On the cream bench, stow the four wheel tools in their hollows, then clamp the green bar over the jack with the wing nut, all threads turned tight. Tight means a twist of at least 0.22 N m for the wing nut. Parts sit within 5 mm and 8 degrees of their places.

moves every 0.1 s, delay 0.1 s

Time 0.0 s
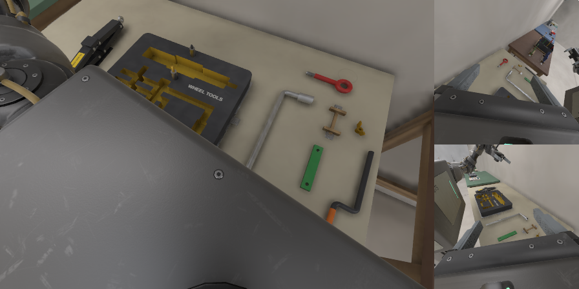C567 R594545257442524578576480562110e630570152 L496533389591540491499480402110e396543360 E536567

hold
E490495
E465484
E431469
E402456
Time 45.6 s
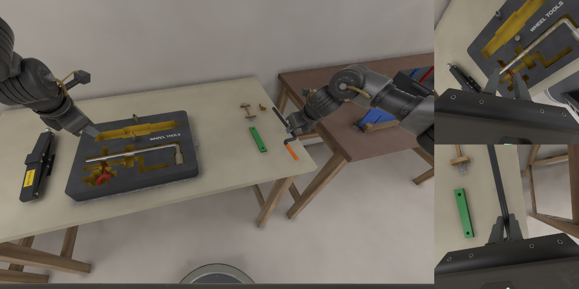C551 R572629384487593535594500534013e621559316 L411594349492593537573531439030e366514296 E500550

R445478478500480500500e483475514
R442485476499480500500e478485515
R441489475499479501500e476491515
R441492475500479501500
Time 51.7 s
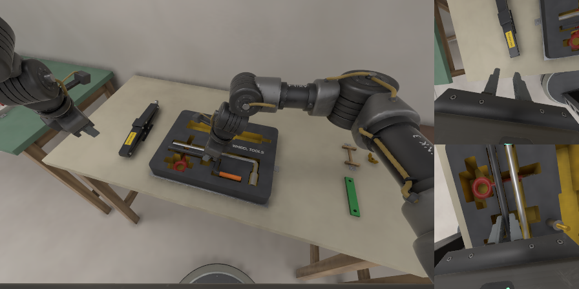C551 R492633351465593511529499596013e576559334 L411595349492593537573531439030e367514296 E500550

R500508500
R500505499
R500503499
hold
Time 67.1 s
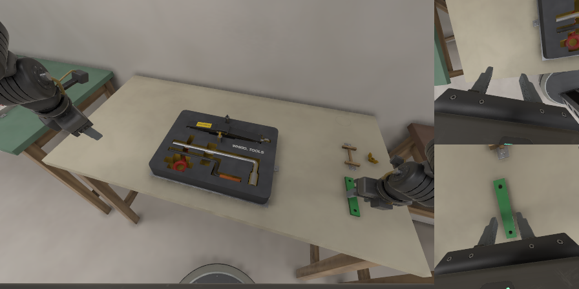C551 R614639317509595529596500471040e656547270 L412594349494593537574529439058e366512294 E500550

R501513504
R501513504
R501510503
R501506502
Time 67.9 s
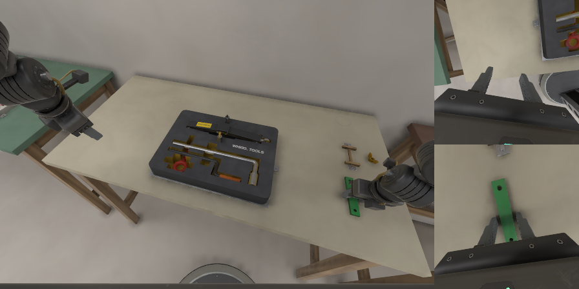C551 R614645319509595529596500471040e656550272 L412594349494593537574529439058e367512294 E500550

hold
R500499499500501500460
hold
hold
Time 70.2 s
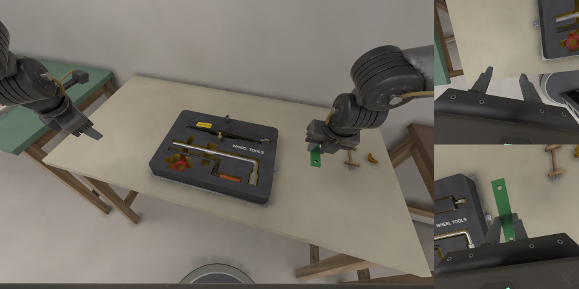C551 R572610345509595529595499470025e617517313 L412594349494593537574529439058e367512294 E500550

R445491527e446490527
R445494530e446496524
R446496531e447499520
R446498531501499501500e447503517
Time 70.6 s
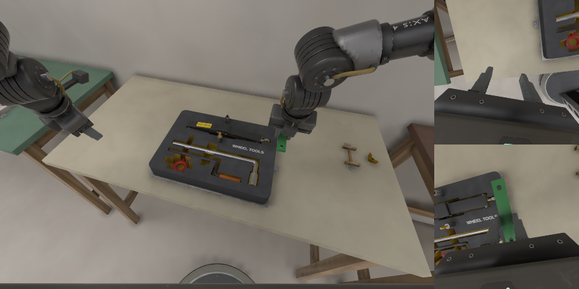C551 R549607358509596528595499470025e594514324 L412594349494593537574529439058e367512294 E500550

R445499532e446505515
R446501531
R447503531
R450506530
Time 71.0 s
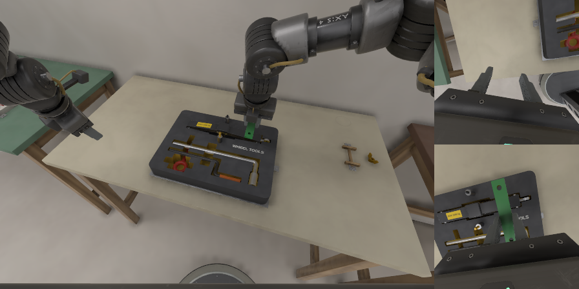C551 R525608371509596528596500471025e571518330 L412594349494593537574529439058e367512294 E500550

R455509527
R464512522
R474514516
R487515509
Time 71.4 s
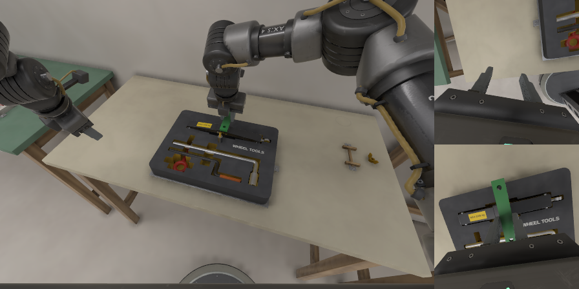C551 R509613380509595529596500471025e552525331 L412594349494593537574529439058e367512294 E500550

R497514504
R501510501
R502505500
hold
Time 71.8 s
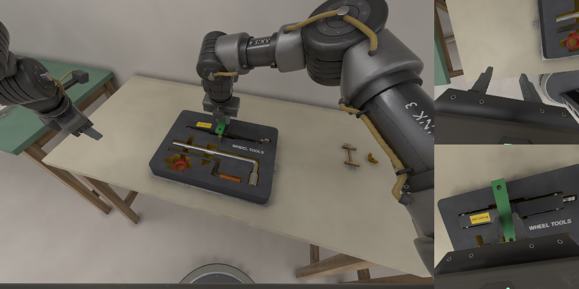C551 R508617382508595529596500471025e550528331 L412594349494593537574529439058e367512294 E500550

hold
R500500500
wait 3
R500501499
R500503499500500499500
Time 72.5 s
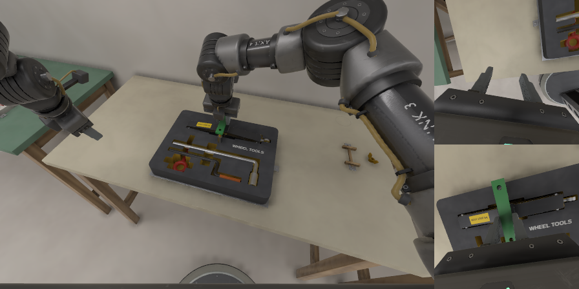C551 R508618382508595529596500471025e550529331 L412594349494593537574529439058e367512294 E500550

R500505500
R500505500
R501505500499500500500
R501506500
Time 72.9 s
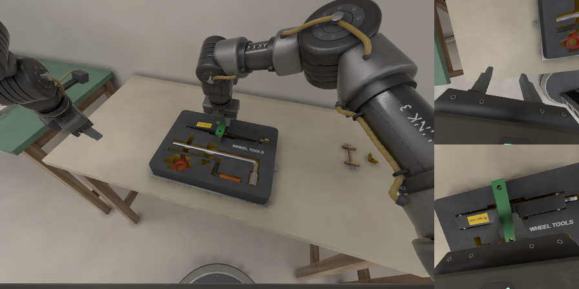C551 R508620381509595529596499471025e549530331 L412594349494593537574529439058e367512294 E500550

R500506500
R500505500
R500505499
R500506499
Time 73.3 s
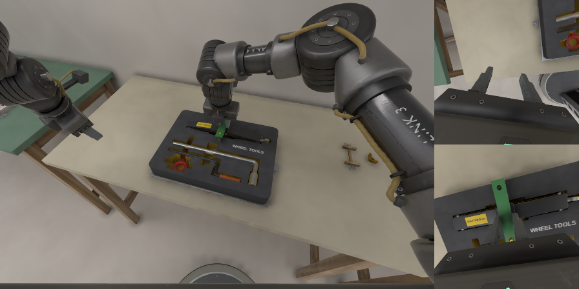C551 R508622382509596528596499471025e549532332 L412594349494593537574529439058e367512294 E500550

R500505500
R500504500
R500502500
hold
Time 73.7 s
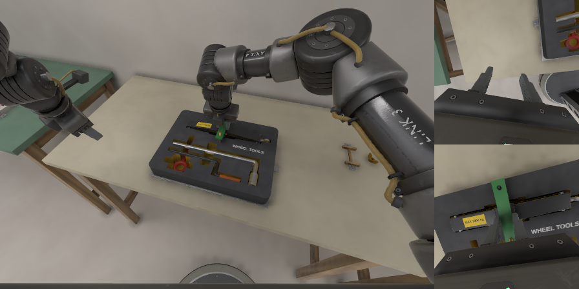C551 R508624382509595528596499471025e549533332 L412594349494593537574529439058e367512294 E500550

hold
R500501500500500500510
R500501500500500500509
hold
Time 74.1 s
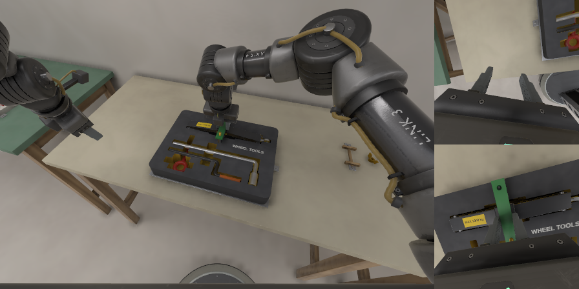C551 R508625382509595528596499471034e549534332 L412594349494593537574529439058e367512294 E500550

hold
hold
R504492499
R509481498e509481498
R524476497500498499500e523476499
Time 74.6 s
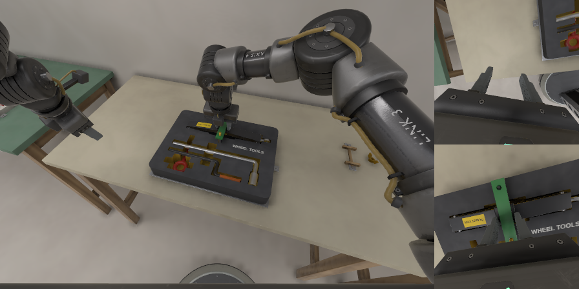C551 R509623381509595528596499471034e551530332 L412594349494593537574529439058e367512294 E500550

R543480493500497497500e540478500
R559485491500496497500e554480499
R565491491501495497500e558483496
R567494491501495497500e559487493
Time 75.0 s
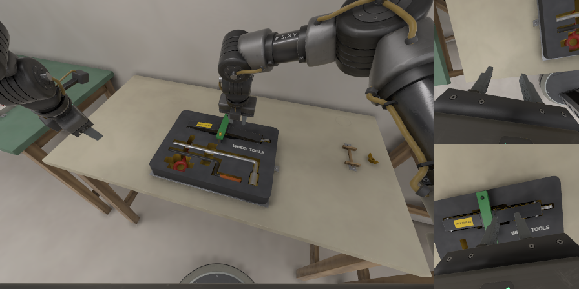C551 R528615378511595529597496475034e571521331 L412594349494593537574529439058e367512294 E500550

R565495490502495496500e556489490
R564497490501495496500e553492487
R565499490500496495500e552494484
R565500490499496495500e552502483
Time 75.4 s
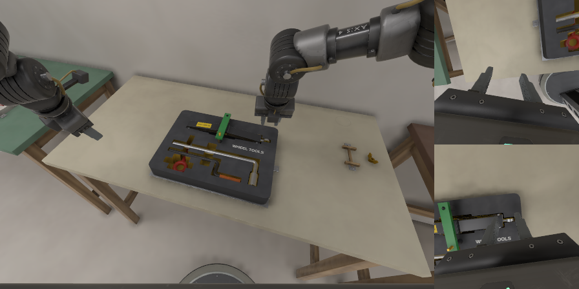C551 R556613374514593533598491483034e595518325 L412594349494593537574529439058e367512294 E500550

R567501490498496496500e555508480
R566503489496496496500e552510478
R566504489494496497500e545506476
R565505488492496498500e542508475
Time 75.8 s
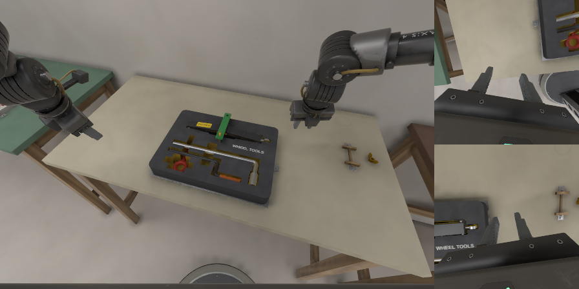C551 R584614370518594530598485489034e616521315 L412594349494593537574529439058e366512294 E500550

R563506488490496499500e540514475
R564509487489495501500
R563511488489495503500
R563512488489495504500
